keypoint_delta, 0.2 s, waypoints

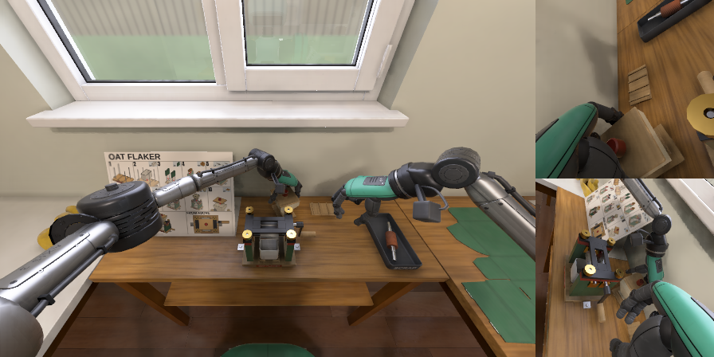R 204 366 274, 0 100 -1, -79 1 61, 27, tips 15 26 124, 24 68 125, 6 68 125, -10 40 66, -21 39 60. L 63 501 463, -10 99 7, -92 -7 -38, 96, tips 15 10 124, 24 -103 125, 7 -103 126, -10 -40 66, -21 -39 59. Head 0 38. Camera 585, 0 66 75, 100 0 0

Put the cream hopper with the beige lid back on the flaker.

R500500501496500500503500495t500500500i500500500m500500500r500500499l500500500 L500501500514501506486499495t500490500i500510500m500509499l500500499 E495502
